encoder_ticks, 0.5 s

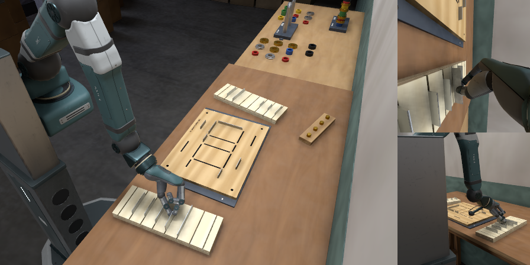R joints 91 45 129 -49 -53, 33 -519 49, -49 -45 -75, 62 -78 6, 0, tips 16 40 124, 17 52 125, 7 43 70. Torso joints 708. Base. Camera -307 -861 769, 60 44 -66, 59 -81 0
3084,2557,3511,1489,1449,0,16,40,124,17,52,125,7,43,70,708,0,0,2048

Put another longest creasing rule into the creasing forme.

3085,2491,3533,1533,1448,0,16,49,120,18,41,121,7,43,65,708,0,0,2048
